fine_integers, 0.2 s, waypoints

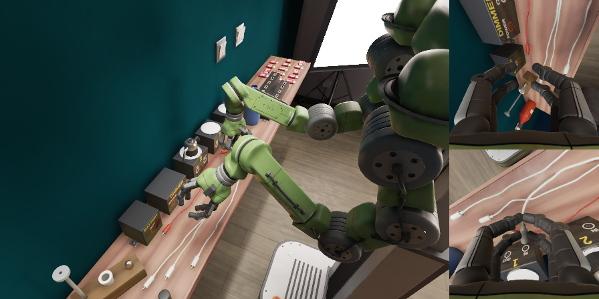R 491 -76 83, 0 0 -100, 42 91 0, 0, tips 18 -8 144, 18 5 143, -18 11 145, -18 -12 145. L 475 264 150, 56 28 -78, -83 20 -52, 25, tips 18 21 147, 18 -20 147, -18 -21 147, -18 21 147. Base. Camera 214 621 766, 30 -67 -68, -91 -42 2
49147,-7553,8290,-6778,-30673,-65,0,1827,-764,14391,1842,452,14295,-1842,1101,14474,-1842,-1151,14474,47524,26367,14993,-16507,18512,-2191,2498,1847,2063,14677,1842,-2035,14699,-1842,-2071,14664,-1842,2059,14678,0,0,0

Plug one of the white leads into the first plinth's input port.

49341,-9730,7293,-3619,-31194,88,0,1818,1324,13171,1842,-2256,12447,-1842,-2399,12274,-1842,2342,12358,47541,26380,14983,-16512,18513,-2187,2489,1848,2125,14608,1842,-2025,14704,-1842,-2052,14656,-1842,2082,14653,-4,-1,1
